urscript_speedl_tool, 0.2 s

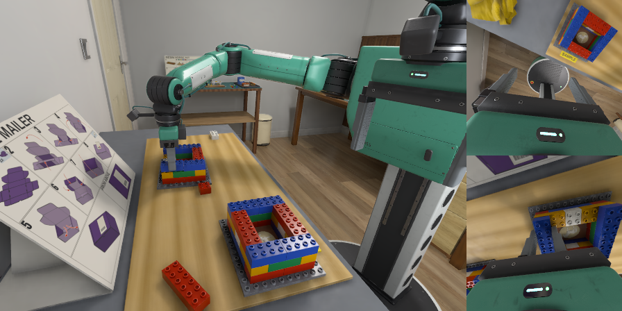R -171 314 612, 0 100 0, -22 0 98, 30. L 230 129 289, 0 100 0, -51 0 86, 110. Base. Camera 389, 1 42 91, 100 -3 0

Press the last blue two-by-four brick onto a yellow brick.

speedl(in_tool([0.001, 0.000, 0.018, 0.00, 0.00, 0.00]), a=5) # right
rq_move(255) # right
speedl(in_tool([0.000, 0.000, 0.000, 0.00, 0.00, 0.00]), a=5) # left
rq_move(0) # left
set_base([0.000, 0.000, 0.00])
